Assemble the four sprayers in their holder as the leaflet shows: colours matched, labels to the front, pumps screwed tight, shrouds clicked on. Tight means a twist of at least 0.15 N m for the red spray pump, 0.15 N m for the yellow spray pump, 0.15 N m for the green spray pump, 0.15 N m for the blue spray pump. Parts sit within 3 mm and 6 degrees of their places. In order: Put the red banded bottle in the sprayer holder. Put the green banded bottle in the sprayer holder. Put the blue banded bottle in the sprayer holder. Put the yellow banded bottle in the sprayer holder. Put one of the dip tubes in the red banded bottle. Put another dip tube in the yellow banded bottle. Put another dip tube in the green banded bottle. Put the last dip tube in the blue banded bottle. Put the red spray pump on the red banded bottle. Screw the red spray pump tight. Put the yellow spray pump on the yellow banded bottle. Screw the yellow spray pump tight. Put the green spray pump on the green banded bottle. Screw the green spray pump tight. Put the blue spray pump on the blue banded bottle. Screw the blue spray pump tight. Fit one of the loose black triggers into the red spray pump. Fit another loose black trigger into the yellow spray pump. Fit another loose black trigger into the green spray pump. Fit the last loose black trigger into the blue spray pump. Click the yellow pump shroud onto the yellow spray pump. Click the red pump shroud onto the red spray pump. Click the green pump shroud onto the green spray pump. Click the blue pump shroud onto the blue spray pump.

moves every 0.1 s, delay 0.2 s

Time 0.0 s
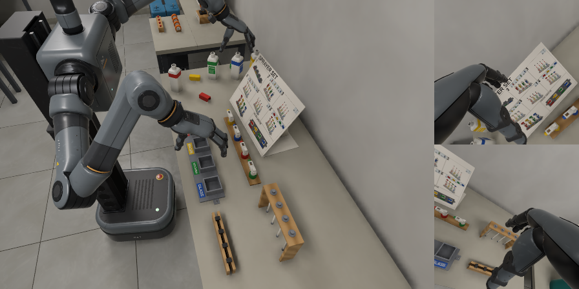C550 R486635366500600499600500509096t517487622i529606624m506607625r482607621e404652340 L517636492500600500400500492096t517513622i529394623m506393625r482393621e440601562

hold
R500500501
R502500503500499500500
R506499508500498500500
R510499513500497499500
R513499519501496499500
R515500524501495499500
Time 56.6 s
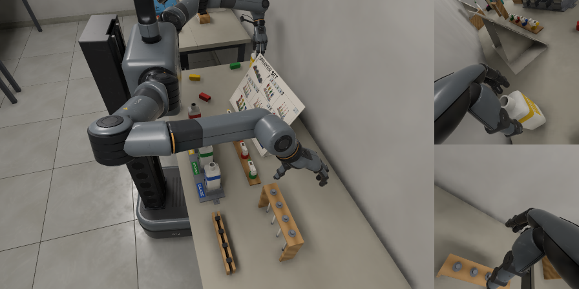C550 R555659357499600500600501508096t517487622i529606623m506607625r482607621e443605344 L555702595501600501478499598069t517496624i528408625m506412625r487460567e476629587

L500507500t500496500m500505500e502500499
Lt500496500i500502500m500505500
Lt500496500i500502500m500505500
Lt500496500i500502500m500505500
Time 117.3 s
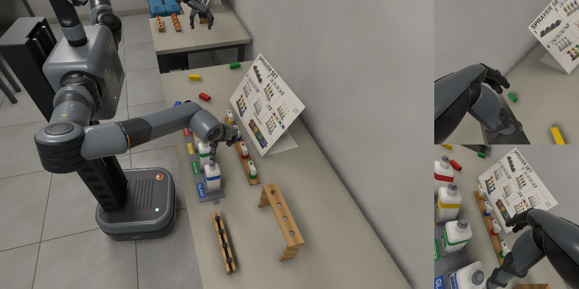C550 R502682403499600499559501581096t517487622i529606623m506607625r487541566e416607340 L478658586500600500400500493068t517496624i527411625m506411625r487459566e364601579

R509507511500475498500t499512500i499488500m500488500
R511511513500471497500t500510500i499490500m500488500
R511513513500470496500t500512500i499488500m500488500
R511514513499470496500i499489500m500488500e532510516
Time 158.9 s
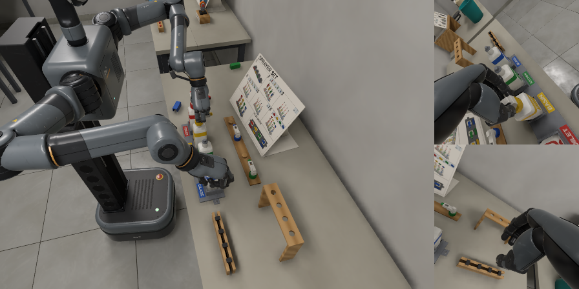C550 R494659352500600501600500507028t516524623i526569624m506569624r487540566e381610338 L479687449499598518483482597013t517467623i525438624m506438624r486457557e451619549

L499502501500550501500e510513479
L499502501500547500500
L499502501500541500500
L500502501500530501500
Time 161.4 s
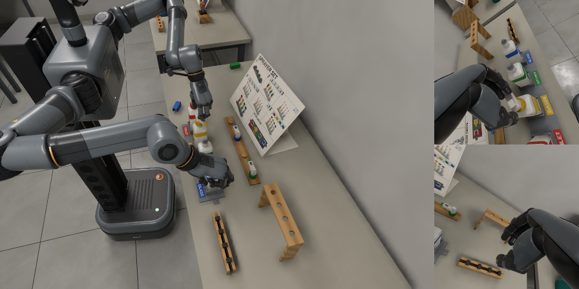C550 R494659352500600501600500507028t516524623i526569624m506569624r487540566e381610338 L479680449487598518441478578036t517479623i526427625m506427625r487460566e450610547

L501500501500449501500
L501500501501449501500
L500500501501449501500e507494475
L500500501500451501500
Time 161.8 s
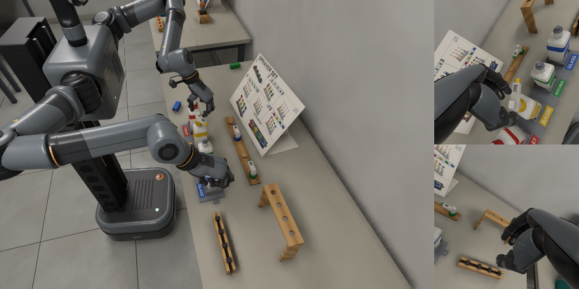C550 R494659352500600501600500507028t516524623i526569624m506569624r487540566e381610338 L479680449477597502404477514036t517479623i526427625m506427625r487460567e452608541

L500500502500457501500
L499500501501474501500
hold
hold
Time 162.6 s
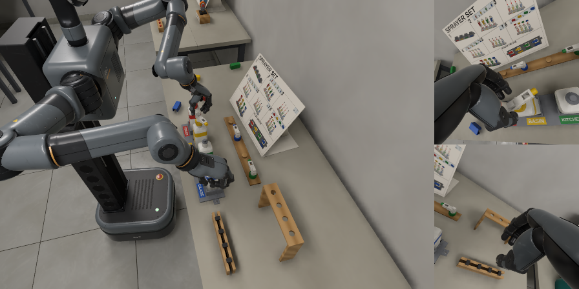C550 R494659352500600501600500507028t516524623i526569624m506569624r487540566e381610338 L479680449480597485424475441036t517479623i526427625m506427625r487460567e455607530

L500515500t500497501i500505500m500505500
L500509500t500497501i500505500m500505500
Lt500497500i500505500m500505500
Lt500495500i500505500m500505500
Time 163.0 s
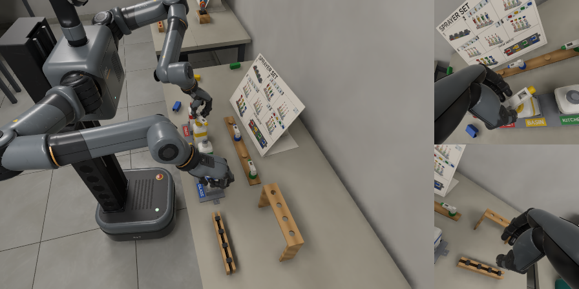C550 R494659352500600501600500507028t516524623i526569624m506569624r487540566e381610338 L480686449480597485423475442026t517475623i525433625m506433625r487460567e456610529

Lt500495500i500505500m500505500
Lt500498500i500505500m500505500
L500500500500502500500t500494498i500503499m500503498
L500500500500510500500t501482494i499507497m500507496r500500498
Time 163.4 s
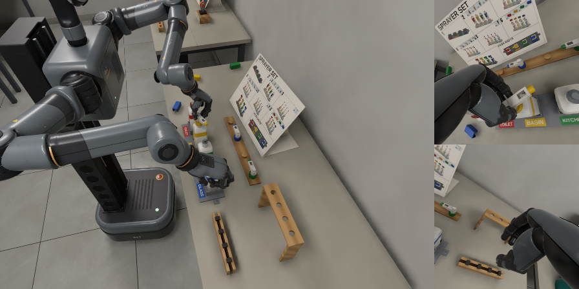C550 R494659352500600501600500507028t516524623i526569624m506569624r487540566e381610338 L480687449480597485423475442017t517472624i525438625m506438625r487460567e456611529

L500500499500519500500t503471489i499512495m500511494r500500497e497495508
L500500498500532500500t503471489i499514495m500513494
L500499498500542500500t503471489i499515495m500514494r500500497
L499500498500547500500t503472489i499515494r500500497e494499522
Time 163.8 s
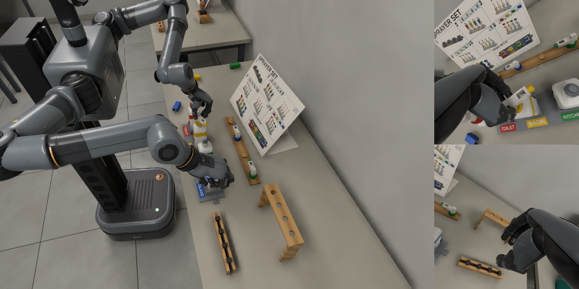C550 R494659352500600501600500507028t516524623i526569624m506569624r487540566e381610338 L480687449478597488415475454014t517470623i525439625m506440624r487460565e456610531

L499500498499549500500
L498500498499549501500r500500497
L498500498500549501500
L498500498500549500500e496500510
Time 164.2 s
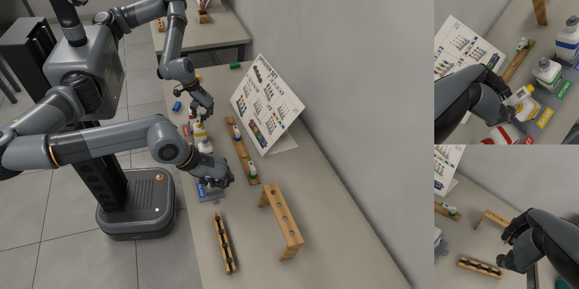C550 R494659352500600501600500507028t516524623i526569624m506569624r487540566e381610338 L480687449477597506405476520013t517470623i525440624m506440624r487460562e453610539

L498500499499549501500r500499497
L498499500499549501500
L497500500500549501500
L497500500500549500500
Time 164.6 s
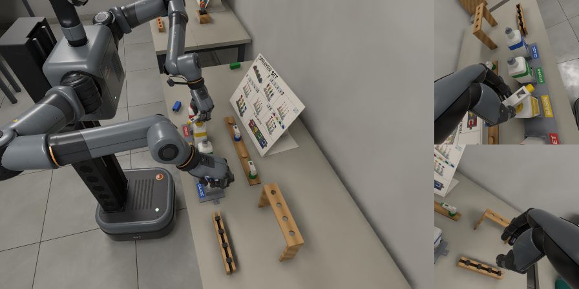C550 R494659352500600501600500507028t516524623i526569624m506569624r487540566e381610338 L479687448487597521444476579013t517470623i525440624m506440624r487460559e452611544

L497500500500549500500r500498499
L498500501501549500500
L498500502501549500500e508512483
L498500502501545500500
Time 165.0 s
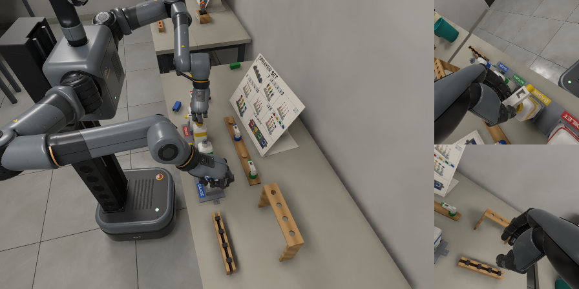C550 R494659352500600501600500507028t516524623i526569624m506569624r487540566e381610338 L479687448505597523513476596013t517470623i525440624m506440624r487458557e453616542

L499500502501540500500
L499500501501529500500
L500499501500518500500
L500499501500509500500
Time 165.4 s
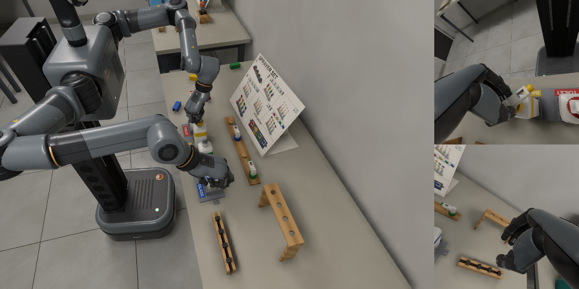C550 R494659351500600501600500507028t516524623i526569624m506569624r487540566e381610338 L479687449519597516571476566013t517470623i525440624m506440624r486457556e456622536

hold
hold
hold
Lt501485496i499508498m500507497
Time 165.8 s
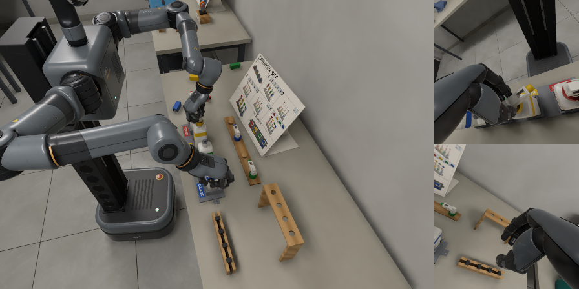C550 R494659352500600501600500507028t516524623i526569624m506569624r487540566e381610338 L478687449521597512581476553013t517470623i525440624m506440624r486457556e457623534

L500498500t500499500i500501500m500501500
L500493500t500501500i500499500m500499500e500494499
L500488500501499499500t500501500i500498500m500498500e499490500
L500485500500491500500t500501499i500498499m500498499e498490504
L500485500500480500500t500502500i500497500m500497500e496489510
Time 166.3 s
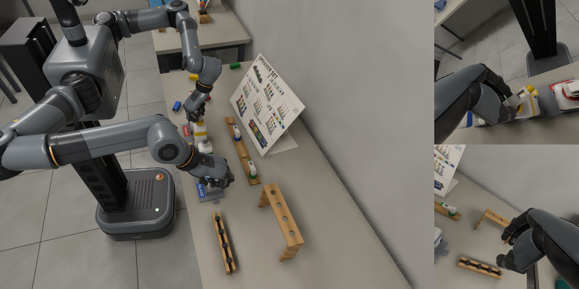C550 R494659352500600501600500507028t516524623i526569624m506569624r487540566e381610338 L479685449521597512581475553017t517472624i525438625m506439625r486457556e457622534

L501490500500466500500t500508500i501492500m500491500r500502504e494486514
L502497500500455500500i501490500m500490500r500503506
L502500500500450500500t500505500m500492500r500502507
L502500499500450500500r500501506
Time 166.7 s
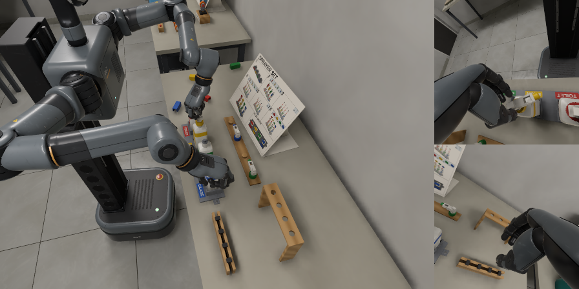C550 R494659352500600501600500507028t516524623i526569624m506569624r487540566e381610338 L479680449515597520554475580027t517476624i525433625m506433625r487458558e455616537

L501500499499450500500r500500504e491480510
L502500500499450500500r500500503
L502500501500450500500
L501500501500450500500
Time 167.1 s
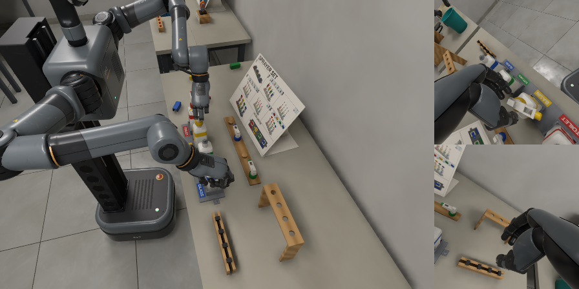C550 R494659352500600501600500507028t516524623i526569624m506569624r487540566e381610338 L479680449496597524483475595036t517479624i526427624m506427625r487460565e451609543

L501500501500450499500e498487494
L502500502500450499500
L502500501500450500500
L501501501500449500500e505494482
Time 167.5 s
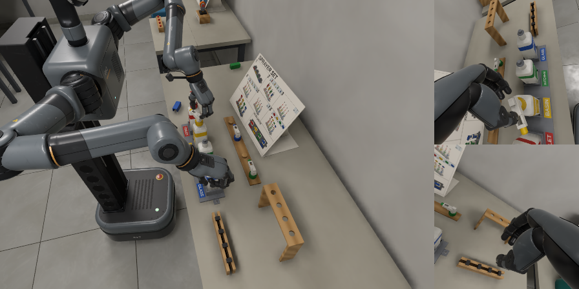C550 R494659352500600501600500507028t516524623i526569624m506569624r487540566e381610338 L479680449481597515422476557036t517480624i526427624m506427625r487460566e450603543

L501500502500449500500
L500500502500451500500
L499500501501453500500e505495475
L499500501501457500500
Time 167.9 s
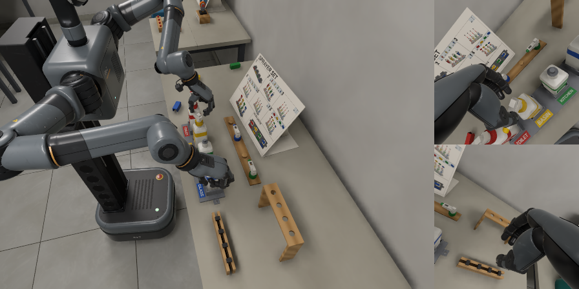C550 R494659352500600501600500507028t516524623i526569624m506569624r487540566e381610338 L480680449475597496404475486036t517480624i526427624m506427625r487460566e451600536

L500500501501474500500
L500500500
L500500500500499500500
hold
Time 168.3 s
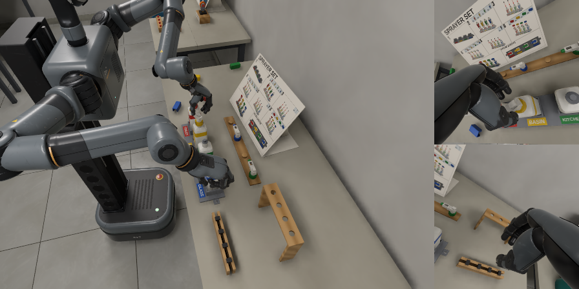C550 R494659351500600501600500507028t516524623i526569624m506569624r487540566e381610338 L480680449480597485423475442036t517480624i526427624m506427625r487460566e453600528

hold
L499507500500498501500t500497500i500502500m500503500
L499514500500496501500t500495500i500504500m500505500
L500516500t500495500m500505500
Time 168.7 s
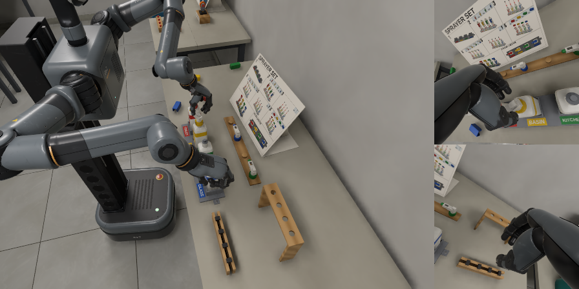C550 R494659352500600501600500507028t516524623i526569624m506569624r487540566e381610338 L480681449480597485423475441036t517479624i526427624m506427625r487460566e453600527

L500514500t500495500i500504500m500505500
L500509500t500496500i500504500m500505500
Lt500496500m500505500
L499500501t500496500i500504500m500505500
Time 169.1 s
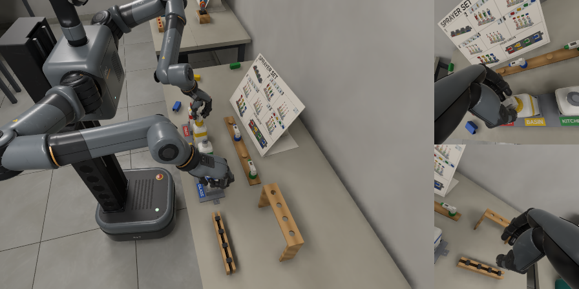C550 R494659352500600501600500507028t516524623i526569624m506569624r487540566e381610338 L480687449480597484425475439025t517474624i525431624m506433625r487460566e455603526

Lt500496500i500504500m500505500
Lt500501500m500501500
L500500500500501500500t500501500i500504501
L500500499500509500500i500504500
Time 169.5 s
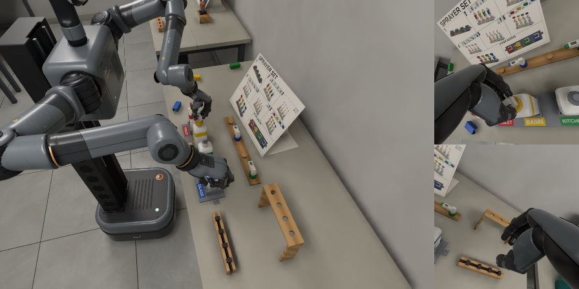C550 R494659352500600501600500507028t516524623i526569624m506569624r487540566e381610338 L479687449480597484425475439017t517471624i525436624m506438625r487460566e455603526

L501500499500520500500i500505500e497496507
L501500499500532500500t500492498i500502499m500504499
L500500498499543500500t501480494i499507497m500509496r500500498
L499500498499548500500t503470489i499512495m500513494r500500497e495502522
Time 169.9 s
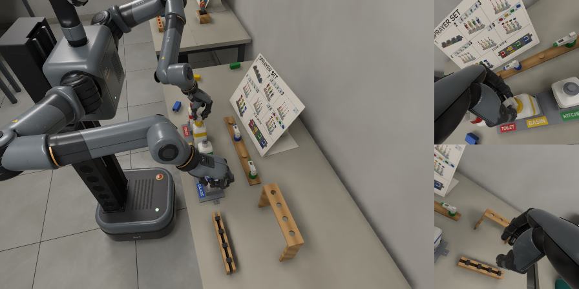C550 R494659351500600501600500507028t516524623i526569624m506569624r487540566e381610338 L480687449477597489414475456018t517473624i525439625m506438625r487460566e454603527

L499500498499549500500t503470488i499515494m500513493
L499500498499550500500m500513494r500500497
L498500498499550500500t503472489r500500497e495501516
L497500498500550501500
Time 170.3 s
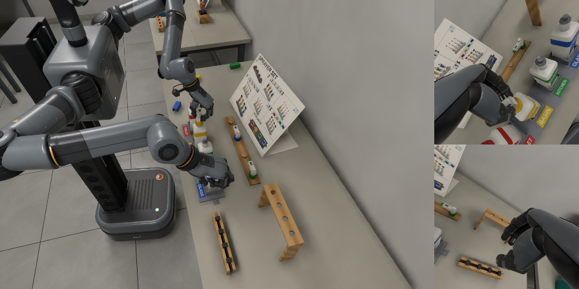C550 R494659352500600501600500507028t516524623i526569624m506569624r487540566e381611338 L480688448476597507406475525013t517469623i525439624m506440624r487460564e452603536

L498500498500549501500r500500497
L498500499499549501500
L497500500499550500500
L497500500500550500500r500499498
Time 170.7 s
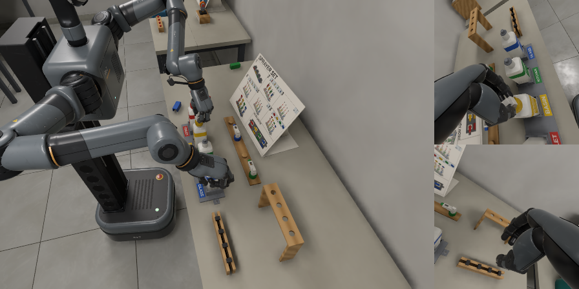C550 R494659352500600501600500507028t516524623i526569624m506569624r487540566e381610338 L479688448488597522450475583013t517469623i525439624m506440624r487460560e451605541

L497500501500550500500
L497500501500550501500e508519490
L498500501501550500500r500499499
L498500501501546500500
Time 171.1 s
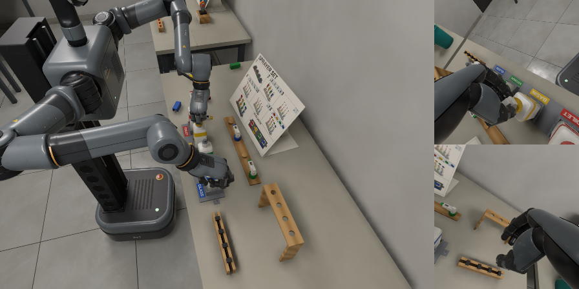C550 R494659352500600501600500507028t516524623i526569624m506569624r487540566e381610338 L478688448506597523521476595013t517469623i525439624m506440624r487459558e453612541

L499500502500540500500e507512484
L499500502500530500500
L499500501501519500500
L500500501501509500500
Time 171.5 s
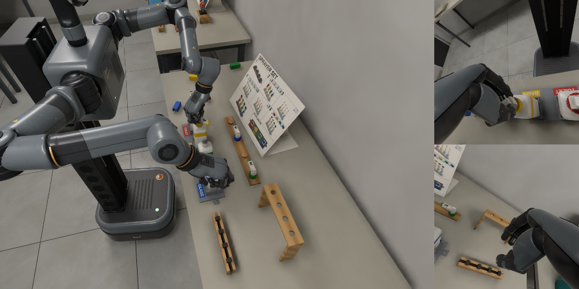C550 R494659351500600501600500507028t516524623i526569624m506569624r487540566e381610338 L478688449519597514574476562013t517469623i525439624m506440624r487458557e456619535

hold
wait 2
L500499500t502485496i499508498m500507498
L500498500t501500500i500501500m500501500
L500493500t500501500i500499500m500499500
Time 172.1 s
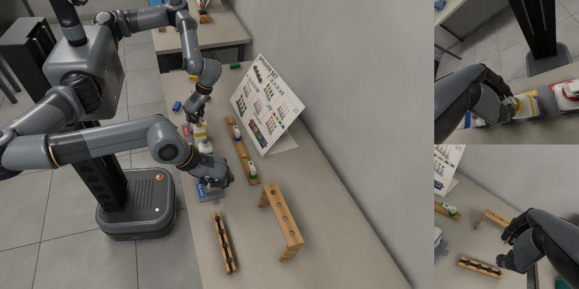C550 R494659352500600501600500507028t516524623i526569624m506569624r487540566e381610338 L478688449521597512581476553013t517469623i525439624m506440624r487458557e457620533

L500488500500499500500t500501500i500499500m500498500
L500485500500491500500t500501499i500498499m500498499e497489505
L501484500500480500500t500502500i500497500m500497500e495484509
L501490500500466499500t500508500i501491500m500491500r500501503
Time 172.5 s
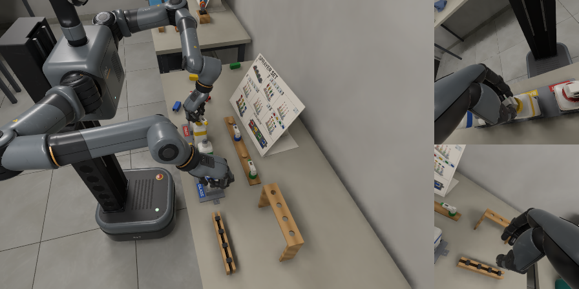C550 R494659352500600501600500507028t516524623i526569624m506569624r487540566e381610338 L478685449521597512581476553017t517471624i525437625m506438625r487458557e457619533

L501497499501456500500t500508500m500490500r500502506
L502500499500451500500r500502507e491482514
L502500500500450500500r500501506
L502499500500450500500i500499500r500500504
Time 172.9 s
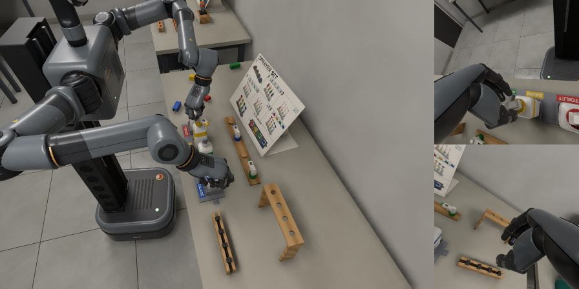C550 R494659352500600501600500507028t516524623i526569624m506569624r487540566e381610338 L478681449513597521547475585031t517477624i526430625m506431624r487459560e454612538

L502500500500450500500e490475504
L502500501499450499500
L502500501500450499500
L501500501500450500500
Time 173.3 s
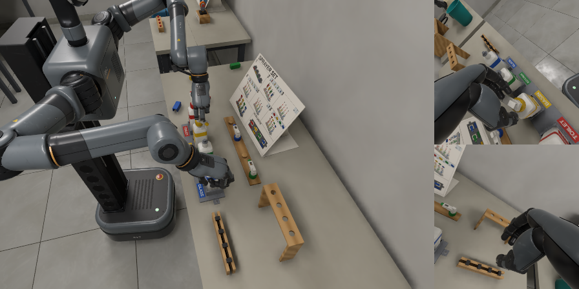C550 R494659352500600501600500507028t516524623i526569624m506569624r487540566e381610338 L479681449493597524475475593036t517480623i526427625m506427624r487460566e450602542

L501500501500449500500e499488488
L502500501500449500500
L501500501500450500500
L501500502500450500500e503493478
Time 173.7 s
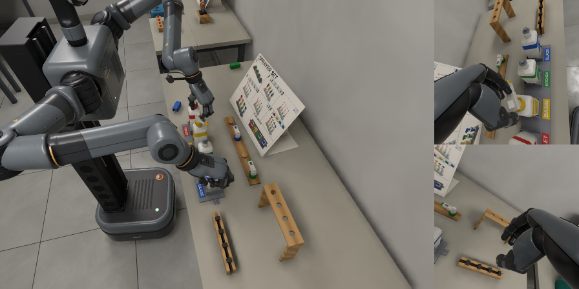C550 R494659352500600501600500507028t516524623i526569624m506569624r487540566e381610338 L479681449478597513417475549036t517480623i526427625m506427624r487460566e448596539

L501500502501450500500
L500500502501452500500
L499500501501457500500e503497477
L499500501501474500500
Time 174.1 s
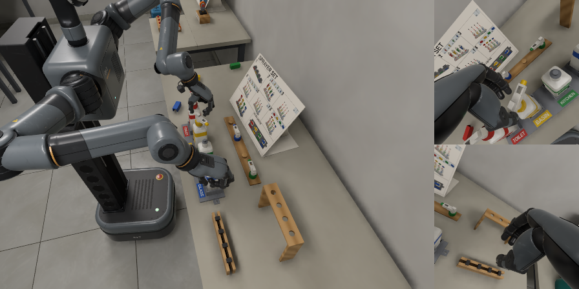C550 R494659352500600501600500507028t516524623i526569624m506569624r487540566e381610338 L480681449475597494406475478036t517480623i526427625m506427624r487460566e450593530

hold
hold
L500500500
L500501500500500500500t500498501i500503500m500502501
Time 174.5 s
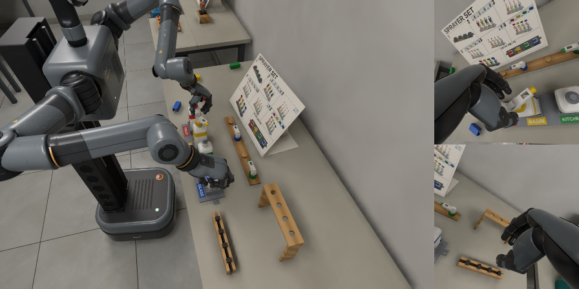C550 R494659351500600501600500507028t516524623i526569624m506569624r487540566e381610338 L479681449480597485423475442036t517480623i526427625m506427624r487460566e450592524

L500507500500497500500t500495501i500505500m500504501
L501513501500494500500t500495500i500505500m500504500
L501516501500495500500t500494500i499505500m500506500
L500515500t500494500i499505500m500506500
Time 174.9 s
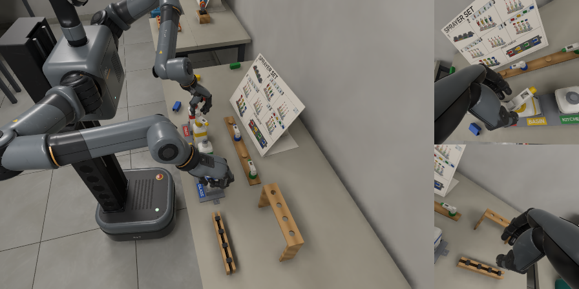C550 R494659352500600501600500507028t516524623i526569624m506569624r487540566e381610338 L479682449480597485424475440033t517478624i526430625m506429625r487460566e451593523

L500509500i499505500m500505500
Lt500496500i499506500m500506500
Lt500495500i499506500m500506500
Lt500499500i500502500m500506500
